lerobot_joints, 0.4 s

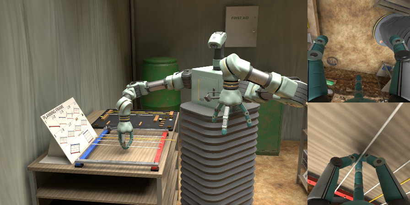R joints 70 51 -82 104 -132 95 -24, 492 -257 36, 7 9 -99, -67 -73 -11, 0, tips 0 -8 146, 6 3 147, -7 4 147. L joints 119 72 -91 108 -132 147 -110, 383 417 327, 0 0 -100, 0 -100 0, 142, tips 0 82 147, 71 -41 147, -71 -41 147. Torso joints 358. Base. Camera 1301 1243 743, -54 -80 -26, -83 56 -2
{"right_j1.pos": 70.5, "right_j2.pos": 50.7, "right_j3.pos": -82.2, "right_j4.pos": 103.7, "right_j5.pos": -132.3, "right_j6.pos": 94.7, "right_j7.pos": -23.5, "right_grip.pos": 0, "right_thumb_x.pos": 0.0, "right_thumb_y.pos": -7.6, "right_thumb_z.pos": 146.4, "right_index_x.pos": 6.1, "right_index_y.pos": 3.5, "right_index_z.pos": 146.6, "right_middle_x.pos": -6.9, "right_middle_y.pos": 3.8, "right_middle_z.pos": 146.6, "left_j1.pos": 119.1, "left_j2.pos": 71.9, "left_j3.pos": -90.7, "left_j4.pos": 107.7, "left_j5.pos": -132.0, "left_j6.pos": 147.4, "left_j7.pos": -110.4, "left_grip.pos": 100, "left_thumb_x.pos": 0.0, "left_thumb_y.pos": 82.0, "left_thumb_z.pos": 146.6, "left_index_x.pos": 71.1, "left_index_y.pos": -41.1, "left_index_z.pos": 146.5, "left_middle_x.pos": -71.1, "left_middle_y.pos": -41.0, "left_middle_z.pos": 146.5, "t1.pos": 358.0, "forward.pos": 0.0, "left.pos": 0.0, "turn_left.pos": 0.0}

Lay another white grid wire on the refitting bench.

{"right_j1.pos": 71.6, "right_j2.pos": 50.9, "right_j3.pos": -82.1, "right_j4.pos": 104.2, "right_j5.pos": -131.9, "right_j6.pos": 95.8, "right_j7.pos": -23.8, "right_grip.pos": 0, "right_thumb_x.pos": 0.0, "right_thumb_y.pos": -0.7, "right_thumb_z.pos": 143.4, "right_index_x.pos": -1.9, "right_index_y.pos": -1.5, "right_index_z.pos": 141.6, "right_middle_x.pos": 1.1, "right_middle_y.pos": -1.2, "right_middle_z.pos": 141.6, "left_j1.pos": 119.0, "left_j2.pos": 71.9, "left_j3.pos": -90.7, "left_j4.pos": 107.7, "left_j5.pos": -132.0, "left_j6.pos": 147.4, "left_j7.pos": -110.4, "left_grip.pos": 100, "left_thumb_x.pos": 0.0, "left_thumb_y.pos": 82.0, "left_thumb_z.pos": 146.6, "left_index_x.pos": 71.1, "left_index_y.pos": -41.1, "left_index_z.pos": 146.5, "left_middle_x.pos": -71.1, "left_middle_y.pos": -41.0, "left_middle_z.pos": 146.5, "t1.pos": 358.0, "forward.pos": 0.1, "left.pos": 0.0, "turn_left.pos": 0.0}
